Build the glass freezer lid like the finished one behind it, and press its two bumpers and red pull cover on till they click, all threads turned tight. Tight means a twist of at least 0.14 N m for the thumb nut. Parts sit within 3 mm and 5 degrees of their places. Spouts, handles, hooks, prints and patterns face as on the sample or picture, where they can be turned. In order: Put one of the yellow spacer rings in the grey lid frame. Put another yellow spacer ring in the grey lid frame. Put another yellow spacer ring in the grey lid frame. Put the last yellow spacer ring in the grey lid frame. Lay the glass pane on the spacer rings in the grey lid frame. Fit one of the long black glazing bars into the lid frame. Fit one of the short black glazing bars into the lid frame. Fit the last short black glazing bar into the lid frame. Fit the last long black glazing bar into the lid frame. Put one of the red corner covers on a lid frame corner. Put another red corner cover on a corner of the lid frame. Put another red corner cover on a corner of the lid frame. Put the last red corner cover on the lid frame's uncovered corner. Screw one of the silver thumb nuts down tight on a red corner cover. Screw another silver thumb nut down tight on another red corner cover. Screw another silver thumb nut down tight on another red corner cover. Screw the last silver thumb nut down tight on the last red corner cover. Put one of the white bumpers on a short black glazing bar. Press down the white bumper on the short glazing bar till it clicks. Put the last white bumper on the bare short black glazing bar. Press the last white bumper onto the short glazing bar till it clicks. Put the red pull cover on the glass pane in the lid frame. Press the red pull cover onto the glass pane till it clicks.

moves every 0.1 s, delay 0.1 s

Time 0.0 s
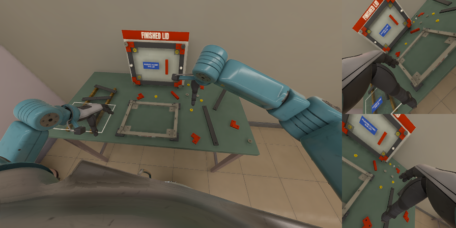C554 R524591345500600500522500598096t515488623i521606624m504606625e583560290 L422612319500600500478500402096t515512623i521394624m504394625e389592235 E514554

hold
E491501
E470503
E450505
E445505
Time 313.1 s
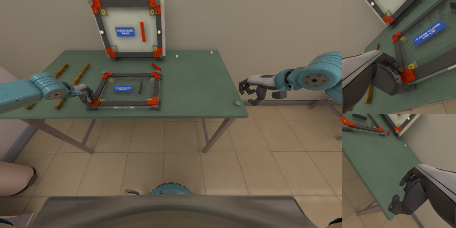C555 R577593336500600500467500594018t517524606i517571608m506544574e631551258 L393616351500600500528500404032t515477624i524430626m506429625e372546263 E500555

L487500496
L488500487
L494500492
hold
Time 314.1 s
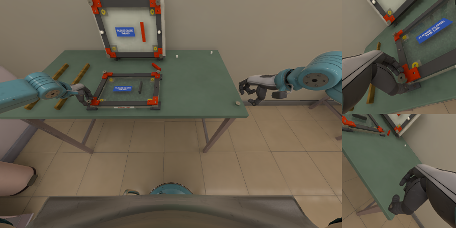C555 R577593336500600500467500594018t517524606i517571608m506544574e631551258 L389616349500600500528500404032t515477624i524430626m506430625e371546260 E500555

Lm500505500
Lt500496500i500506500m500505500
Lt500497500i500506500m500505500
Lt500499500i500506500m500505500
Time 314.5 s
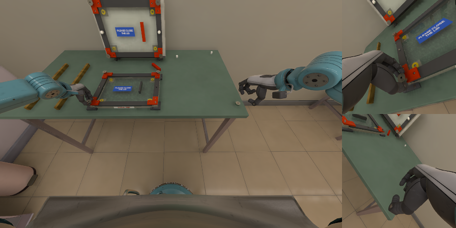C555 R577593337500600500467500594018t517524606i517571608m506544574e631551258 L389616349500600500528500404022t515473624i524436626m506436625e371546260 E500555

Li500502499m500501499
Lt501489497i499506497m500505497
Lt502479493i498510496m499509495
Lt503474491i497513496m499511495
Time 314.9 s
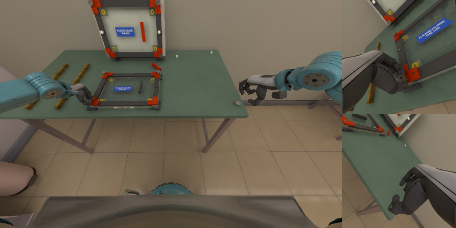C555 R577593336500600500467500594018t517524606i517571608m506544574e631551258 L389616349500600500528500404017t515471624i524439625m506438625e371546260 E500555

L500500500500502500500
L500500500500508500500m500512496
L499500499499516500500i498513495m500511495
L499500499499523500500
L500501499500527499500
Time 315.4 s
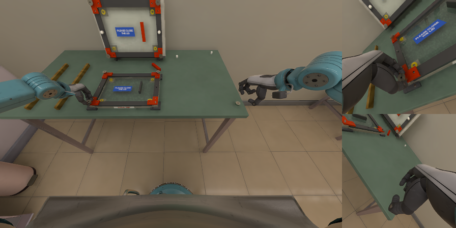C555 R577593337500600500467500594018t517524606i517571608m506544574e631551258 L389616349500600500517500401017t516470624i524438626m506439625e370545259 E500555

L501501499500528500500
L501501500499529500500t498477492i498516494m500509496
L501501500499529500500
L501501499500530500500
